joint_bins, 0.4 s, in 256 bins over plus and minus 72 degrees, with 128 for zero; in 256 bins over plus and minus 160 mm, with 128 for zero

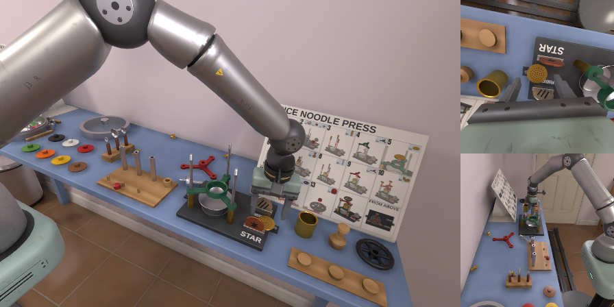R joints 45 46 -9 84 8 50 108, 417 -465 58, 0 0 -100, -26 96 0, 69. Torso joints 517. Base. Camera -41 -518 490, 80 31 -51, 41 -91 9

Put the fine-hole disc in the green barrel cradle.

128 133 128 128 129 123 127 161 128 128 128 128
